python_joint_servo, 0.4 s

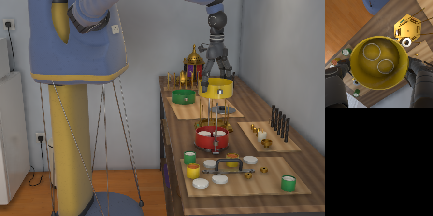R joints 123 53 -123 117 -75 14 91, 673 -349 282, 1 1 -100, 51 86 2, 135, tips 0 -79 178, 15 78 179, -15 79 179. Torso joints 744. Base. Camera 752 -2025 677, -17 94 -29, 98 18 0
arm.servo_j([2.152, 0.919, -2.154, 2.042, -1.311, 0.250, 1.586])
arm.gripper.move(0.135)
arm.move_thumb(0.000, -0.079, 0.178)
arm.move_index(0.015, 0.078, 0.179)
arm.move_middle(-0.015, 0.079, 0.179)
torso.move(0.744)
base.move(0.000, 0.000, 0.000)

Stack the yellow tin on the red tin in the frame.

arm.servo_j([2.137, 0.921, -2.159, 2.045, -1.302, 0.227, 1.589])
arm.gripper.move(0.121)
arm.move_thumb(0.000, -0.050, 0.181)
arm.move_index(0.015, 0.052, 0.182)
arm.move_middle(-0.015, 0.053, 0.182)
